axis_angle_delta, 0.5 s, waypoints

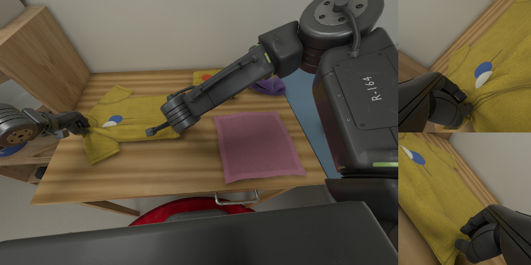R 433 48 828, 0 0 -100, 97 24 0, 0, tips 16 37 102, 18 49 106, 6 47 105, -10 40 102, -24 42 92. L 441 350 827, 0 0 -100, -99 10 0, 0, tips 18 -43 100, 16 -54 106, 3 -42 103, -10 -42 102, -24 -43 92. Base. Head -6 57. Camera 122 -5 1265, 54 -5 -84, -10 -100 0

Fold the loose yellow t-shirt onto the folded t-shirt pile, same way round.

right position: -0.1 -0.4 5.0; rotation: -0.25 -0.97 0.04 0.4; thumb: 0.2 2.8 -1.8; index: -0.2 -2.4 -1.2; middle: -0.2 -1.2 -0.6; little: 0.0 0.0 0.0
left position: -0.1 -0.2 5.1; rotation: -0.15 -0.64 -0.75 0.7; thumb: 0.1 -2.3 -1.5; index: 0.1 2.6 -1.1; middle: 0.1 0.6 -0.4; ring: 0.0 0.0 0.0
base: 0.0 0.0 0.0
head: 0.0 -0.1
